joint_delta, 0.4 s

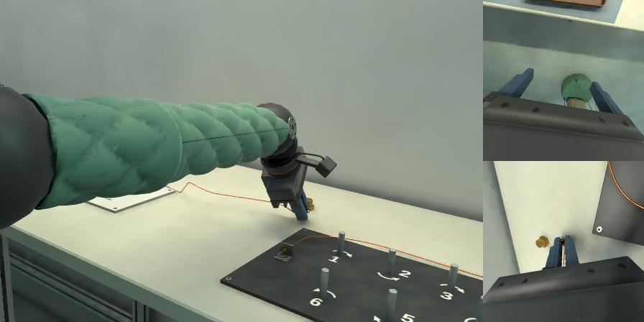R joints 86 18 -93 33 -100 52 -92, 1211 -291 21, 56 -2 -83, -78 -36 -52, 8. L joints 108 68 -94 117 101 -98 49, 658 385 221, 0 0 -100, 0 -100 0, 110. Torso joints 579. Camera 464 -759 346, 74 62 -26, 65 -76 5

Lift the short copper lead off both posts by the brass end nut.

R500498501494501501496512
